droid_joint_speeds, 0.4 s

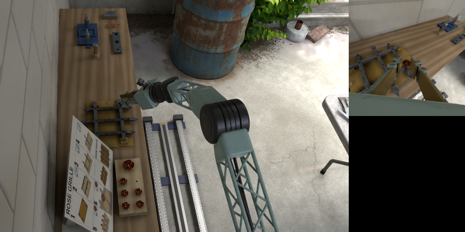R joints -9 62 69 72 30 80, 1162 338 828, 48 56 -67, 76 -65 0, 29. Torso joints 31. Base. Camera -32 452 2185, 61 -20 -77, -17 -98 11

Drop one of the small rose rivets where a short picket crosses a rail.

[0.00, 0.00, 0.00, 0.01, 0.00, -0.01, 1.00, 0.000, 0.000, 0.000, 0.000]
